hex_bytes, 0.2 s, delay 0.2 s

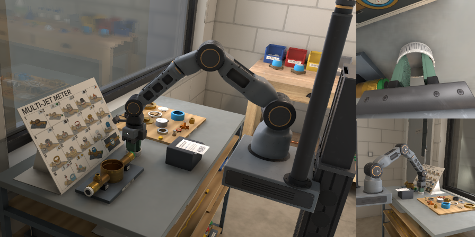R -114 667 1245, 0 100 1, 43 -1 90, 24. Base. Camera 694, 4 38 92, 100 -10 0

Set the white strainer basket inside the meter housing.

8047FF732800800800B76800800800
